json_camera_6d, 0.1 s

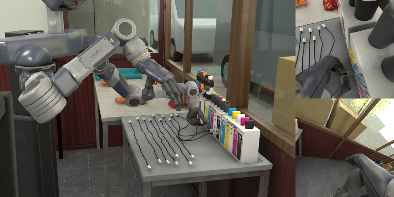R 40 14 1028, 0 96 28, 95 9 -30, 96, tips 15 -12 123, 21 106 124, 4 106 125, -13 107 122, -28 104 102. L 302 152 1857, 48 87 -5, 32 -23 -92, 8, tips 18 -31 106, 18 -64 108, 7 -44 74, -10 -40 66, -22 -39 58. Base. Camera 692, 0 -96 -28
{"right": {"position": [0.040, 0.014, 1.028], "rotation": [0.318, -0.259, 0.912, 0.948, 0.092, -0.305], "gripper": 0.096, "thumb": [0.015, -0.012, 0.123], "index": [0.021, 0.106, 0.124], "middle": [0.004, 0.106, 0.125], "ring": [-0.013, 0.107, 0.122], "little": [-0.028, 0.104, 0.102]}, "left": {"position": [0.302, 0.152, 1.857], "rotation": [0.815, -0.430, 0.388, 0.316, -0.230, -0.920], "gripper": 0.008, "thumb": [0.018, -0.031, 0.106], "index": [0.018, -0.064, 0.108], "middle": [0.007, -0.044, 0.074], "ring": [-0.010, -0.040, 0.066], "little": [-0.022, -0.039, 0.058]}, "base": [0.000, 0.000, 0.000]}

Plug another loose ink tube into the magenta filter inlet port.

{"right": {"position": [0.039, 0.014, 1.028], "rotation": [0.318, -0.259, 0.912, 0.948, 0.093, -0.305], "gripper": 0.096, "thumb": [0.015, -0.012, 0.123], "index": [0.021, 0.106, 0.124], "middle": [0.004, 0.106, 0.125], "ring": [-0.013, 0.107, 0.122], "little": [-0.028, 0.104, 0.102]}, "left": {"position": [0.300, 0.151, 1.857], "rotation": [0.816, -0.429, 0.388, 0.317, -0.229, -0.920], "gripper": 0.008, "thumb": [0.018, -0.031, 0.106], "index": [0.018, -0.063, 0.108], "middle": [0.007, -0.044, 0.074], "ring": [-0.010, -0.040, 0.066], "little": [-0.022, -0.039, 0.059]}, "base": [0.000, 0.000, 0.000]}
